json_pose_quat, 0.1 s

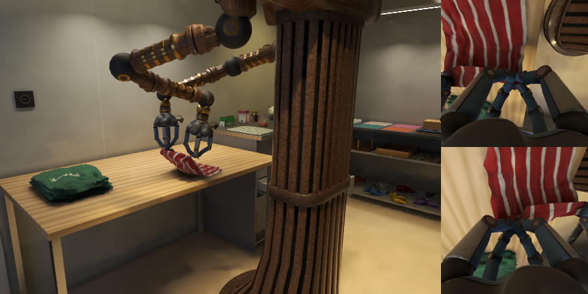R 663 129 950, -18 10 -98, -70 69 20, 4, tips 0 -10 176, 4 2 172, 0 13 176, -9 -1 174. L 464 103 938, 17 10 -98, -68 -71 -19, 5, tips 0 13 173, 9 3 171, 0 -12 173, -15 0 174. Base. Camera -684 1085 1319, 69 -69 -22, -71 -70 0
{"right": {"position": [0.663, 0.129, 0.950], "rotation": [0.062, 0.386, -0.917, -0.081], "gripper": 0.004, "thumb": [0.000, -0.010, 0.176], "index": [0.004, 0.002, 0.172], "middle": [0.000, 0.013, 0.176], "ring": [-0.009, -0.001, 0.174]}, "left": {"position": [0.464, 0.103, 0.938], "rotation": [0.081, -0.922, 0.373, -0.059], "gripper": 0.005, "thumb": [0.000, 0.013, 0.173], "index": [0.009, 0.003, 0.171], "middle": [0.000, -0.012, 0.173], "ring": [-0.015, 0.000, 0.174]}, "base": [0.000, 0.000, 0.000]}

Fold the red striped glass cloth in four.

{"right": {"position": [0.663, 0.147, 0.939], "rotation": [0.060, 0.386, -0.917, -0.081], "gripper": 0.000, "thumb": [0.000, 0.015, 0.157], "index": [-0.024, 0.000, 0.147], "middle": [0.000, -0.024, 0.146], "ring": [0.024, 0.000, 0.146]}, "left": {"position": [0.464, 0.120, 0.928], "rotation": [0.081, -0.922, 0.374, -0.060], "gripper": 0.000, "thumb": [0.000, -0.005, 0.160], "index": [-0.019, 0.000, 0.149], "middle": [0.000, 0.018, 0.149], "ring": [0.018, 0.000, 0.148]}}
